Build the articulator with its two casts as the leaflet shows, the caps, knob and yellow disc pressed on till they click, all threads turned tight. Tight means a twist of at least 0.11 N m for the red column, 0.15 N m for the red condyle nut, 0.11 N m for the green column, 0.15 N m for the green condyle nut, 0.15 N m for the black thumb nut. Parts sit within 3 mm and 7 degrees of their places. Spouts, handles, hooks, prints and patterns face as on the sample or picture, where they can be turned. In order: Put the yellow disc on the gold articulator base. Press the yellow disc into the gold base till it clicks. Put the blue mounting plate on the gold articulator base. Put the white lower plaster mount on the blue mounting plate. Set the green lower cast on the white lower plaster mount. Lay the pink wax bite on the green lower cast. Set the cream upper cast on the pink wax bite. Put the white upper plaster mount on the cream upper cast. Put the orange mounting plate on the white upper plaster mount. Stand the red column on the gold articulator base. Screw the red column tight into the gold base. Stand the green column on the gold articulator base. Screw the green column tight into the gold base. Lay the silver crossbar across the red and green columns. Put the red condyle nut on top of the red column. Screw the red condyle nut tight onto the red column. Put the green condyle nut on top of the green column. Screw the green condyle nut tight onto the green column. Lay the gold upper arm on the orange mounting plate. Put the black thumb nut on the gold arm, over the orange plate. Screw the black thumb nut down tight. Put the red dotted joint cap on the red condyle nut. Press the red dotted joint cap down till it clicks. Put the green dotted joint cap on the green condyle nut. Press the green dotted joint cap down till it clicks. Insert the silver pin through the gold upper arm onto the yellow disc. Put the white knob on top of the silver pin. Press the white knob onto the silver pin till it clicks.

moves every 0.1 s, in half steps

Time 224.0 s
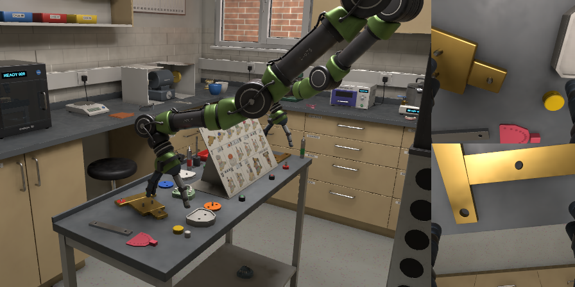C517 R577632694500600500417500556126t500425646i512574647m488574647e613548639 L464632529500600500583500444126t500575645i512426647m488426647e529549516

R504498498 L504498498
R503492496e495488504 L504492498e495488503
R502480499e495476504 L504480498e495476503
R501466497e495462504 L502466499e493462503
R503462496e495456504 L504462498e493456503
R503470496e495464504 L504470498e493462503
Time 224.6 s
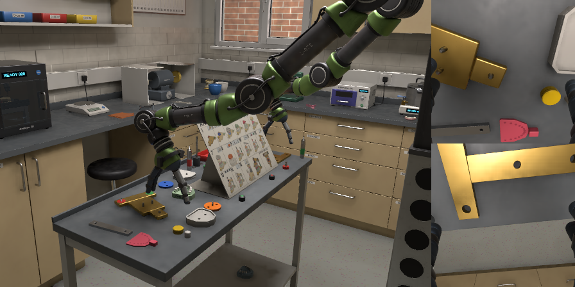C517 R577628694500600500417500556126t500425646i512574647m488574647e613544639 L464628529500600500583500443126t500575645i512426647m488426647e529545516

hold
hold
hold
R502496499500498500500t500501500i500499500m500499500 L502498499500498500500t500499500i500501500m500501500
R506494499500488500500t500509500i500491500m500491500 L505502502501488502500t500491500i500509500m500509500
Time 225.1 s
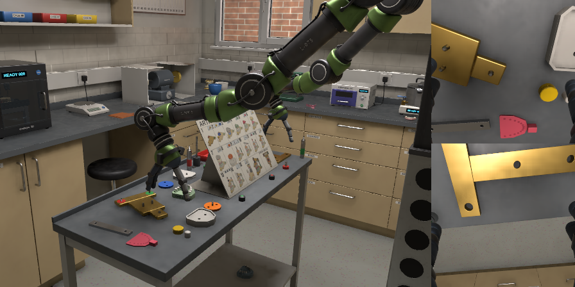C517 R577626694500600500417500556126t500425646i512573647m488573647e613542639 L464626529500600500583500444126t500575645i512426647m488426647e529542516

R512490501501472502500t500512500i500488500m500488500 L512508506501472502500t500488500i500512500m500512500
R521482503501444502500t500511500i500489500m500489500 L520518510501444502500t500489500i500511500m500511500
R531470505500418504500t500510499i500490499m500490499 L530526516501418502500t500489500i500511500m500511500
R547450500500398504500t500511500i500489500m500489500 L541528520499398503500t500489500i500511500m500511500
R561428493501390502500t500511500i500489500m500489500 L551526522500388500500t500489500i500511500m500511500
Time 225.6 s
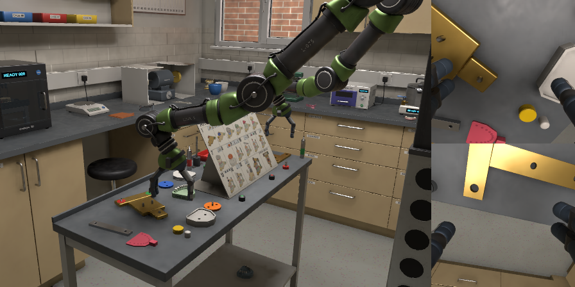C517 R580623695498600500403498524101t500440646i512558647m488558647e618550631 L467630532499600500597501476101t500560646i512442647m488442647e531545514

R576406483502392499500t500512500i500488500m500488500 L570518520500386500500t500489500i500511500m500511500
R586390476501396497500t500511500i500489500m500489500 L587508518503386496500t500489500i500511500m500511500
R591382472501406497500t500511500i500489500m500489500 L602496517504398494500t500489500i500511500m500511500
R591380467501412497500t500511500i500488500m500488500 L605486516505414493500t500496500i500504500m500504500
R589380468502418499500t500507500i500494500m500494500 L588484511505438493500t500481497i500515498m500515498
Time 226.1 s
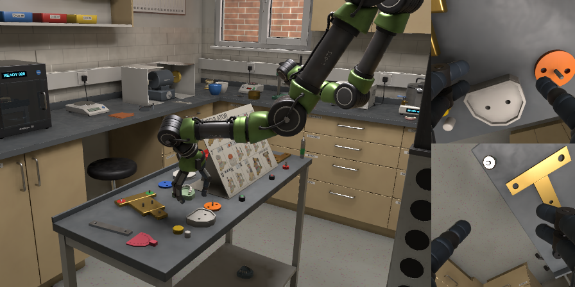C517 R597600691498600498416498445064t500459646i512540647m488540647e634562614 L485632537501600500582499558067t500543646i512458647m488458647e553560506

R589380468504422498500t500511498i500491499m500491499 L563488507505460496500t500497500i500503500m500503500
R586380467504424498500t500503500i500497500m500497500 L535494503504478498500t500480496i500517498m500517498
R585382465501426497500t500510498i500492499m500492499 Lt500506501i500496501m500496501
R582392467501430497500t500525492i500480495m500480495 L504498498
R575406471501436497500t500500501i500499500m500499500
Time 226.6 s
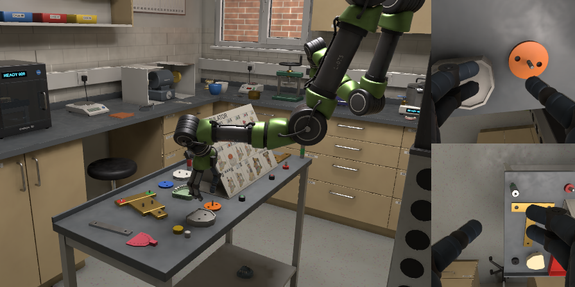C517 R616575684500600499458499409037t500474643i512528645m488528645e644566605 L494631538502600502569497572053t500535645i512465647m488465647e563564504

R560432478502450499500 Li500496500m500496500
R543454484500466500500
R524476490500480500500t500493501i500505501m500505501
hold
R504496498
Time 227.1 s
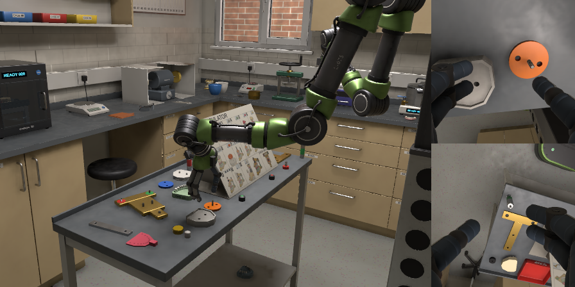C517 R624565681500600500482500402048t500467646i512532647m488532647e646566604 L494631538502600503570497572061t500540646i512461647m488461647e563564504

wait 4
R503498496 L504498498
R503498496
L503498496
hold
hold
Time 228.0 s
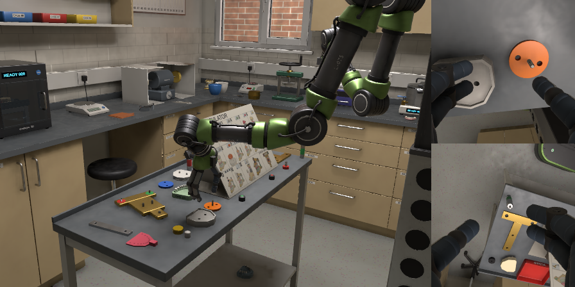C517 R624565681500600500482500402049t500466646i512532647m488532647e646566604 L494631538502600502570497572061t500540646i512461647m488461647e564564504

hold
hold
B503506500
B508516500
R498498496 B513527500
B517537501
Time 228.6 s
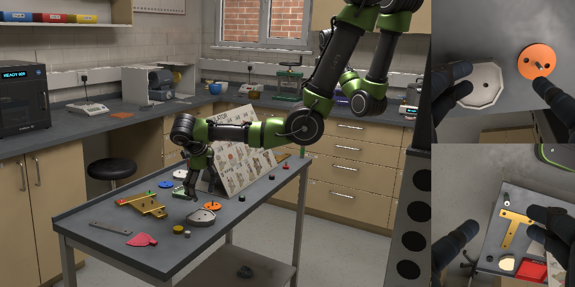C517 R620565678499600499482499402049t500466646i512532647m488532647e640566600 L489630535502600502570497572061t500540646i512461647m488461647e557564500

B521545501
B525552501
B527556501
B528558501
B527557501
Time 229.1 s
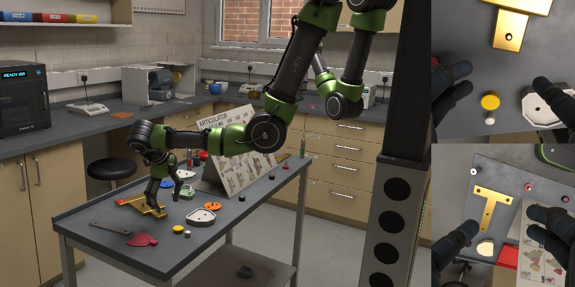C517 R590565661500600500483500402049t500466646i512532647m488532647e613566585 L460631518502600502569497572061t500540646i512461647m488461647e530564484

L504498500 B526554501
B524549501
B520543500
B516535500
B512525500
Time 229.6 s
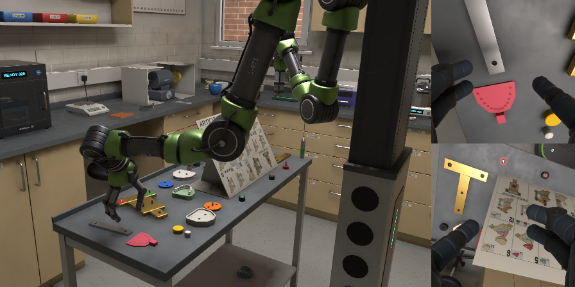C517 R565565646500600500483500401049t500466646i512532647m488532647e589566570 L436631503503600503569496572061t500540646i512461647m488461647e507564469

L508496503498500501500 B507513501
hold
hold
hold
L502498499
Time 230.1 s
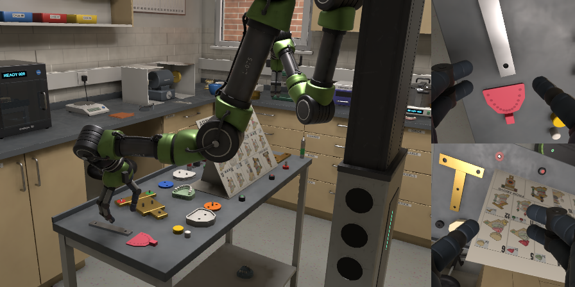C517 R563565646500600500483500401049t500466646i512532647m488532647e585566568 L434631501502600502569497572061t500540646i512461647m488461647e504564468

hold
hold
L514502498500496500500
L538498502500488500500
L578498505499478503500
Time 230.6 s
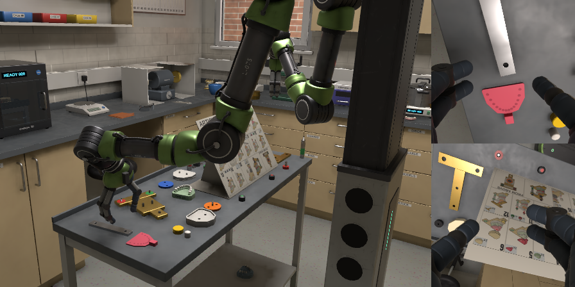C517 R562565645500600500483500401049t500466646i512532647m488532647e585566568 L435631501503600502567497574061t500540646i512461647m488461647e506564467

L611498509497468504500
L634502512497460504500
L642504510496456502500
L632508508496458502500
L616512507498464501500
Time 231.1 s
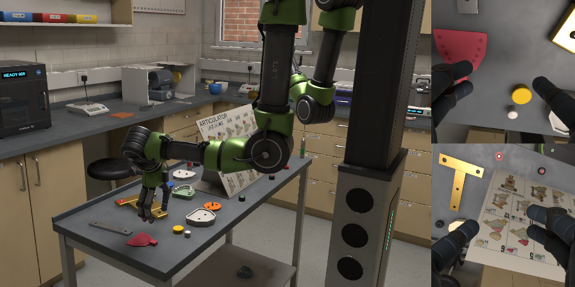C517 R563565645500600500483500401049t500466646i512532647m488532647e585566568 L461632504500600499545501590061t500540646i512461647m488461647e534568460

L587514505498474501500
L559514503500482500500
L531510501
hold
hold
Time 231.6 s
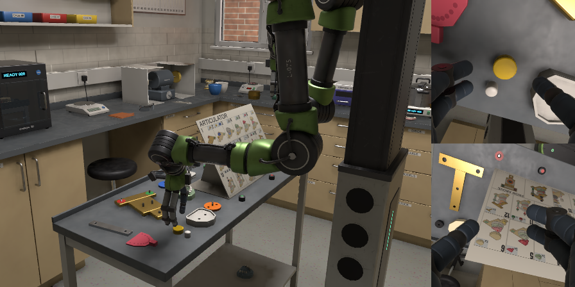C517 R563565645500600500483500401049t500466646i512532647m488532647e585566569 L473634504500600499532501595061t500540646i512461647m488461647e546566455

hold
L504504500t500496500i500504500m500504500
L505512502499500503500t500495500i500505500m500505500
L508524503t500495500i500505500m500505500
L508534503t500495500i500505500m500505500
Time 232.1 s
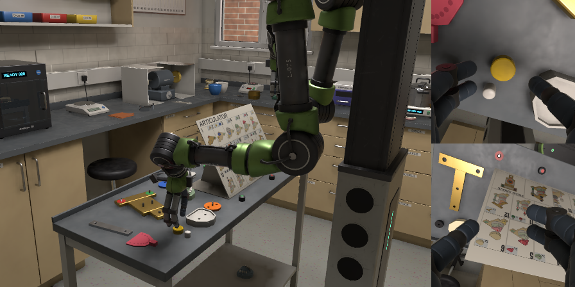C517 R563565645500600500483500401049t500466646i512532647m488532647e585566569 L474637505499600498532502595052t500535646i512466647m488466647e547566454

L505538502t500495500i500505500m500505500
L503538501t500495500i500505500m500505500
L502530499t500494500i500506500m500506500
L501520497t500494500i500506500m500506500
L501510497t500494500i500506500m500506500
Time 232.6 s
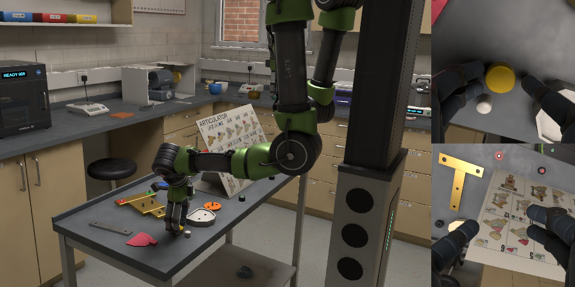C517 R563565645500600500483500401049t500466646i512532647m488532647e585566569 L474643505499600498532502595036t500527646i512473647m488473647e546566454

Lt500494500i500506500m500506500
Lt500494500i500506500m500506500
Lt500494500i500506500m500506500
Lt500494500i500506500m500506500
Lt500497499i500502499m500502499
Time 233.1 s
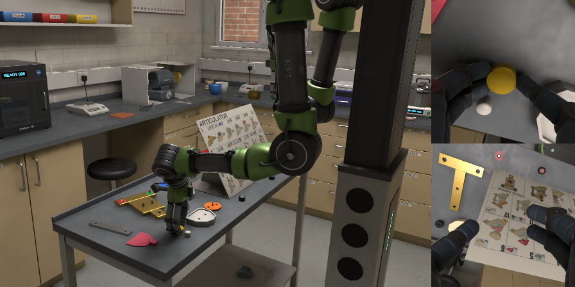C517 R563565645500600500483500401049t500466646i512532647m488532647e585566569 L475644505499600498532502595025t500521647i512479648m488479647e545566455

Lt500494497i500504498m500504498
Lt500492497i500506498m500505498
Li500506498
Li500507498m500506498
hold
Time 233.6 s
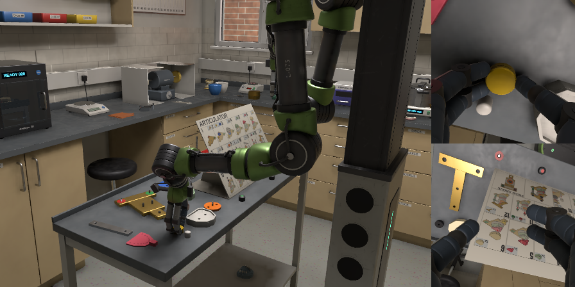C517 R563565645500600500483500401049t500466646i512532647m488532647e585566569 L475644505499600498532502595024t500520645i512479647m488479647e545566454

L502496499
L502488499
L500476500
L494462510
L480452527
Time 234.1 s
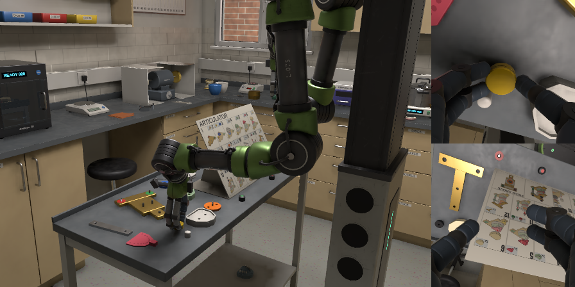C517 R563565645500600500483500401049t500466646i512532647m488532647e585566569 L474639506499600498532502595024t500521646i512479647m488479647e546566454

L464448550
L451452570500502500500
L445460579
L445472579502504499500
L454484566
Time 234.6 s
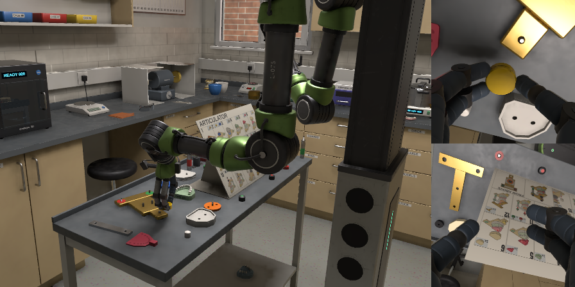C517 R563565646500600500483500401049t500466646i512532647m488532647e585566569 L463631521499600498534502594024t500521646i512479647m488479647e533568460

L468494549
L482498528
L493500512
hold
hold
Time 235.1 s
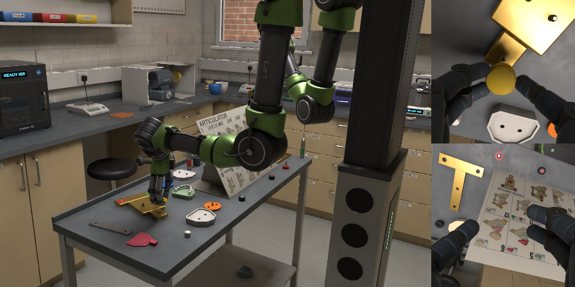C517 R563565645500600500483500401049t500466646i512532647m488532647e585566568 L460631527499600499534502594024t500521646i512479647m488479646e527568464

hold
hold
L496506500501500502500
L492512502502500504500
L490518502
L492518502502502504500
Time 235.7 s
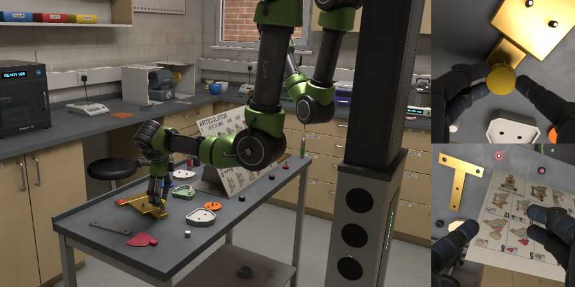C517 R563565645500600500483500401049t500466646i512532647m488532647e585566569 L459633527498600499534501594024t500521646i512479647m488479647e526568464

L494522501
L497526499
L500526500
L502524499
L502518499
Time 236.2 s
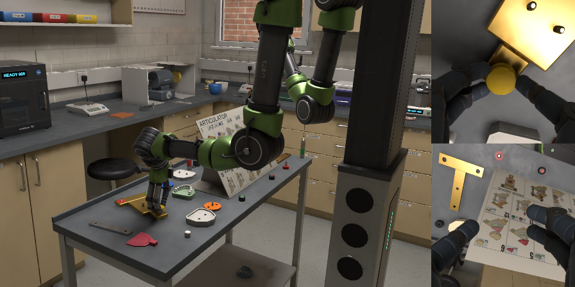C517 R563565645500600500483500401049t500466646i512532647m488532647e585566569 L458638527497600500535501594024t500521646i512479647m488479646e525568465

L501512497
hold
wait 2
Lt500496499i500503499m500502499
L502498499t500499500i500500501m500500501
L500490500499500498500t500502500i500498500m500499500
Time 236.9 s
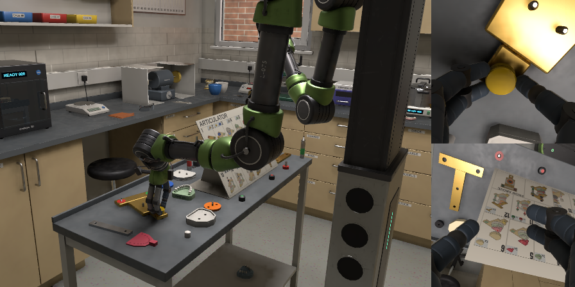C517 R563565645500600500483500401049t500466646i512532647m488532647e585566568 L458640527497600500535501594025t500521646i512478647m488479647e525568465

L500482500497500495500t500503500i500497500m500497500
L500480500
L500482500
Lt500501500i500501500m500500499
Li500501500m500501500
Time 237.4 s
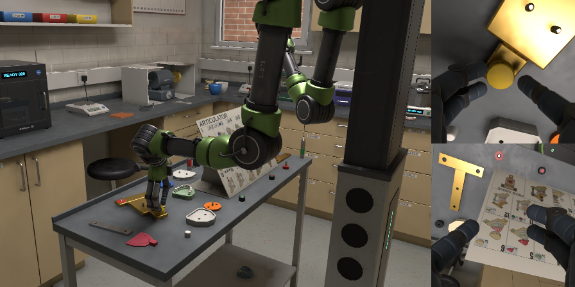C517 R563565645500600500483500401049t500466646i512532647m488532647e585566569 L458636528499600498535502594031t500524646i512476647m488477646e524567466

hold
hold
L502498499t500491500i500509500m500507500
Lt500498499i500502499m500501500
L502496499t500492497i500506498m500505498
Lt500494500i500506500m500505500
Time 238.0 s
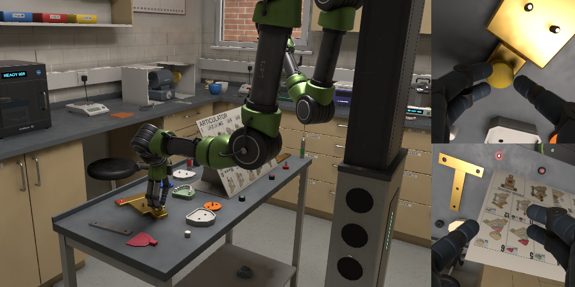C517 R563565645500600500483500401049t500466646i512532647m488532647e585566568 L458636528499600498535502594020t500518644i512482646m488481646e524567466

Lt500497501i500504501m500504501
L501500497t500498501i500503501m500503501
L501504497t500498500i500504500m500504500
L501506497t500494498i500505498m500504498
L501512497t500498500i500502500m500503500
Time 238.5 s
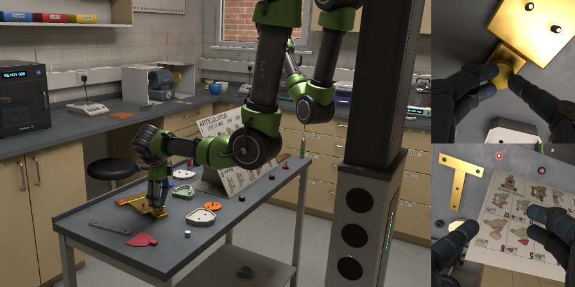C517 R563565645500600500483500401049t500466646i512532647m488532647e585566568 L458637528499600498535502594008t500512645i512488646m488487646e524567466

L503516496t500495499i500504499m500504499
L504522494t500491496i500508498m500508498
L506530493t500485493i500512496m500511496
L506538493i500511496
L505542491t500487494i500506498
